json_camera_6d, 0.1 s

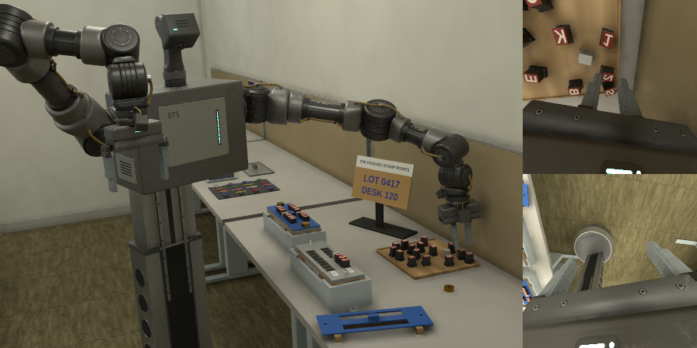R -258 12 1272, 6 96 26, -79 21 -58, 110. L 595 201 1784, 18 95 26, 98 -19 1, 27. Base. Camera 750, -6 -96 -26
{"right": {"position": [-0.258, 0.012, 1.272], "rotation": [0.613, 0.164, -0.773, -0.788, 0.206, -0.581], "gripper": 0.110}, "left": {"position": [0.595, 0.201, 1.784], "rotation": [-0.057, -0.253, 0.966, 0.981, -0.192, 0.008], "gripper": 0.027}, "base": [0.000, 0.000, 0.000]}

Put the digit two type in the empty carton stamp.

{"right": {"position": [-0.258, 0.012, 1.271], "rotation": [0.613, 0.164, -0.773, -0.788, 0.206, -0.581], "gripper": 0.110}, "left": {"position": [0.596, 0.219, 1.788], "rotation": [-0.057, -0.254, 0.965, 0.981, -0.193, 0.007], "gripper": 0.027}, "base": [0.000, 0.000, 0.000]}
